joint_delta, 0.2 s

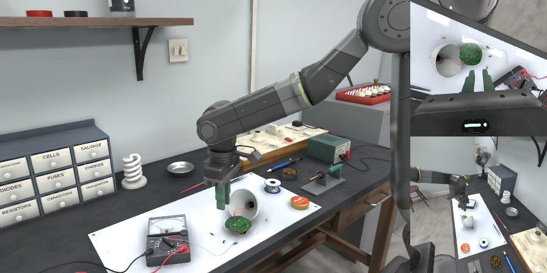R joints 56 26 89 -1 64 8, 254 -410 90, -1 0 -100, 90 44 -1, 18. Torso joints 290. Camera 663 102 500, -54 -77 -33, -81 58 -3

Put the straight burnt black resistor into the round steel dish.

R475539490502467619500
